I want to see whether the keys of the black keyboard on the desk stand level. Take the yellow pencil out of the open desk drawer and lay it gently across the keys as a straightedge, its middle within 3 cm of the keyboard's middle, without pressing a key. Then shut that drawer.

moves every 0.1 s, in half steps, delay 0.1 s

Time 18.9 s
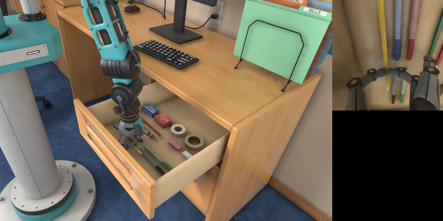C538 R479647396503600503573496568003t500489607i519574618m500506609r481574618

R502418502r500498501
R502410502i500498501r500501499
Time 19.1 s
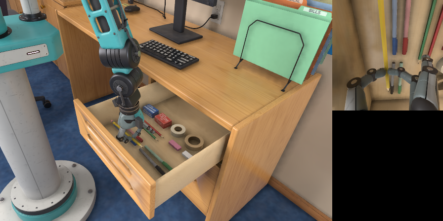C538 R480638396503600502573496568002t500489607i519571619m500506609r481572619

R502408504
R504414504i500498501
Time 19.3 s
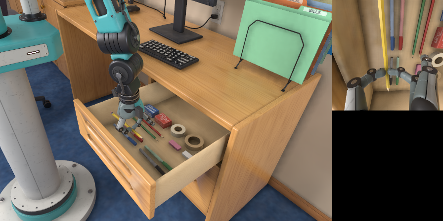C538 R480628396503600502573496568002t500489607i519570620m500506609r481570620

R502426502
R502448502500502500500
